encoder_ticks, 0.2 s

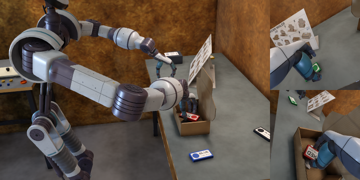R joints 90 35 -101 94 60 -37 17, 725 -9 63, 9 -6 -99, 59 81 0, 49, tips 22 21 153, 30 90 154, 5 91 154. L joints 45 74 -49 107 50 -47 47, 640 456 93, 0 -9 -100, -100 -9 1, 75, tips 21 -10 153, 30 -106 154, 6 -106 155. Torso joints 539. Base. Camera 488 -1345 946, -4 88 -47, 100 0 -7
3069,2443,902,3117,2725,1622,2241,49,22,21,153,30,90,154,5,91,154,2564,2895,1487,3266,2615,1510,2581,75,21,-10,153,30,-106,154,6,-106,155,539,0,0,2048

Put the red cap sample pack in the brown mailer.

3056,2438,893,3104,2707,1641,2248,34,23,36,151,30,80,152,5,86,153,2560,2896,1497,3253,2543,1455,2672,76,21,-10,153,30,-107,154,6,-106,155,539,0,0,2048
